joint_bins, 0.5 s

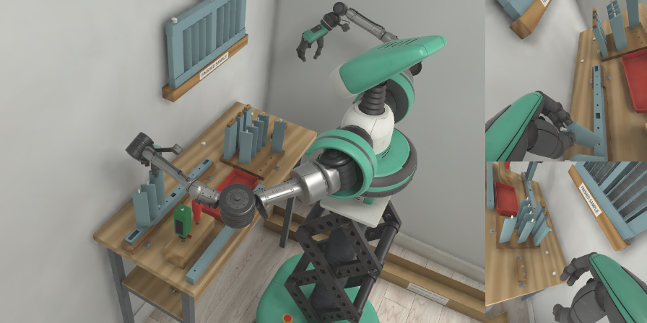R joints 101 97 -84 93 117 -79 -49, 398 -480 318, 0 0 -100, 70 72 0, 37, tips 14 21 124, 24 73 125, 6 74 126, -10 40 66, -22 39 60. L joints 74 56 -61 67 104 -77 -53, 562 340 229, -4 0 -100, -51 86 2, 5, tips 15 -37 124, 21 -58 125, 4 -57 123, -10 -40 67, -22 -39 60. Torso joints 328. Base. Camera -171 1174 1291, 33 -66 -68, -86 -50 6

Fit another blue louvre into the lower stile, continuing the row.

128 128 128 128 128 128 128 100 128 128 128 128 128 128 128 128 128 128 128 128 128 128 128 126 127 128 125 128 129 125 0 128 128 128 128 128 128 128 128 128 128 128 128 128 128 128 128 128 128 128
